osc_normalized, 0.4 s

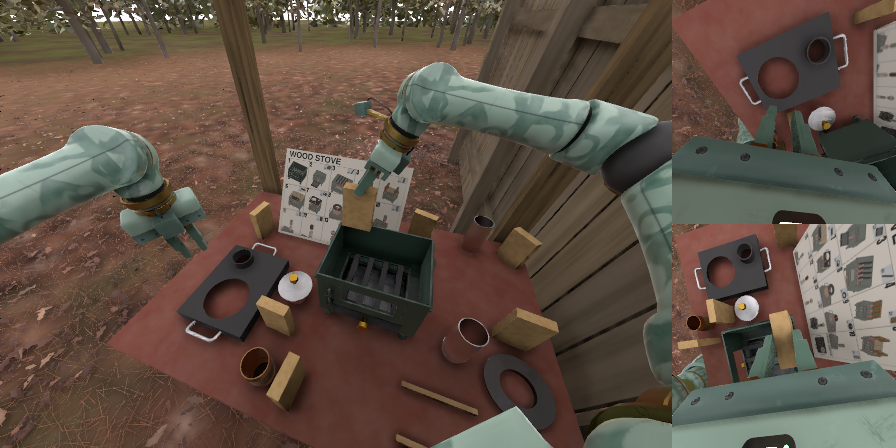R 558 -206 317, 25 35 -90, 80 -59 -1, 25. L 552 168 242, 3 -7 -100, 32 -95 8, 22. Base. Head -17 43. Camera 171 -25 598, 70 -22 -68, -30 -96 0

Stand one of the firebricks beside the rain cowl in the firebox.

[0.011, 0.006, -0.334, 0.002, -0.020, 0.000, 1.00, 0.000, 0.000, 0.000, 0.000, 0.000, 0.000, 0.61, 0.000, 0.000, 0.000, 0.000, 0.000]
